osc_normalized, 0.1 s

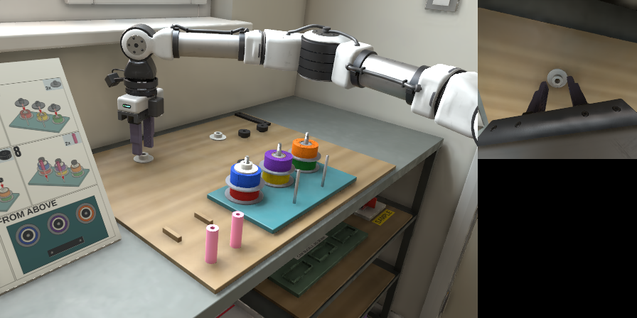R 882 183 43, 0 0 -100, 40 -91 0, 38. Base. Camera 185 676 404, 59 -70 -41, -74 -67 7

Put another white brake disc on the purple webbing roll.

[0.000, 0.000, -0.016, 0.000, 0.000, -0.007, 0.31, 0.000, 0.000, 0.000]
